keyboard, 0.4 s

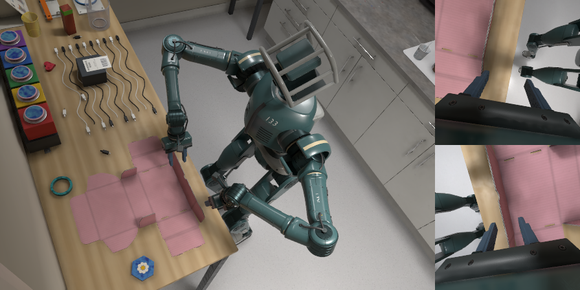R 60 1323 754, 12 94 -31, -91 -2 -42, 46. L 220 1309 589, -16 94 31, 90 0 44, 76. Base. Camera 1415, 14 83 53, 99 -17 0

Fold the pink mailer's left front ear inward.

R> a8 f42 s5
